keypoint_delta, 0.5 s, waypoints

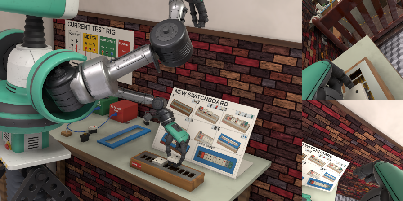R 121 138 1283, 0 100 0, 80 0 60, 96, tips 15 -12 123, 21 106 124, 4 106 125, -13 107 122, -28 104 102. L 138 657 1324, 0 100 -1, -81 1 59, 26, tips 14 -17 124, 14 -70 126, 7 -45 63, -10 -43 56, -22 -41 51. Base. Camera 744, 2 31 95, 100 -6 0

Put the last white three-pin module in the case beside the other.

R500500500 L497510499514501492490501510t501480496i503520495m500500500r500500500l501501500 B500500500
